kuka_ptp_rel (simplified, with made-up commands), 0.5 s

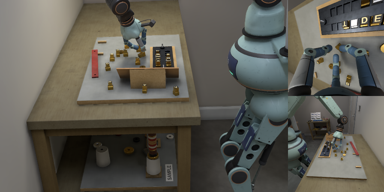R joints -5 43 94 -27 62 -30, 463 -57 68, -29 -42 -86, 53 68 -51, 22, tips 0 -20 146, 16 9 146, -16 9 146. Torso joints 316. Base. Camera 390 1538 722, 4 -87 -49, -100 -2 -4

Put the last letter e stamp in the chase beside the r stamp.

PTP_REL {A1 -1.76, A2 2.97, A3 -3.50, A4 -2.27, A5 5.67, A6 -0.36}
GRIP(25.0)
